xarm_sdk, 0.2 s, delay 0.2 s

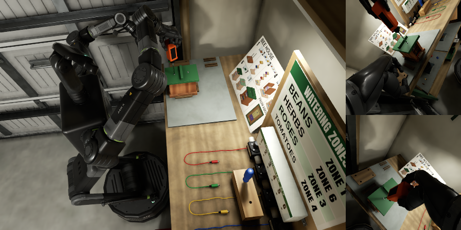R 449 191 331, 0 0 -100, 100 6 0, 36, tips 11 20 124, 24 70 125, 7 72 125, -10 43 56, -22 42 51. L 352 391 186, 8 -9 -99, -66 74 -12, 10, tips 18 -29 106, 18 -64 108, 6 -43 74, -10 -40 66, -21 -39 59. Base. Camera 222 -675 1015, 12 57 -81, 94 -33 -9
right.set_servo_cartesian([449.1, 190.7, 331.2, 179.7, 0.0, 93.7])
right.set_gripper_position(316)
right.move_thumb(10.6, 20.2, 123.7)
right.move_index(23.7, 69.8, 124.8)
right.move_middle(7.1, 72.0, 125.0)
right.move_ring(-10.2, 43.0, 55.6)
right.move_little(-21.9, 41.9, 50.6)
left.set_servo_cartesian([352.1, 390.9, 185.9, -172.9, 0.0, -138.6])
left.set_gripper_position(87)
left.move_thumb(17.7, -29.1, 106.4)
left.move_index(18.1, -64.4, 107.7)
left.move_middle(6.3, -43.4, 73.9)
left.move_ring(-9.5, -39.9, 66.0)
left.move_little(-21.1, -39.2, 59.2)
base.move(0.0, 0.0, 0.0)

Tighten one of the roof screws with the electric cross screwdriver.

right.set_servo_cartesian([450.3, 190.4, 331.6, 179.7, 0.0, 93.7])
right.set_gripper_position(170)
right.move_thumb(23.5, 53.6, 113.1)
right.move_index(21.4, 53.4, 120.0)
right.move_middle(6.0, 53.8, 119.2)
right.move_ring(-10.6, 42.5, 56.1)
right.move_little(-21.2, 41.0, 51.4)
left.set_servo_cartesian([353.2, 390.9, 185.5, -173.0, 0.0, -138.6])
left.set_gripper_position(91)
left.move_thumb(17.7, -28.6, 106.4)
left.move_index(18.1, -63.8, 107.6)
left.move_middle(6.3, -43.5, 73.2)
left.move_ring(-9.6, -39.8, 66.0)
left.move_little(-20.9, -39.3, 59.3)
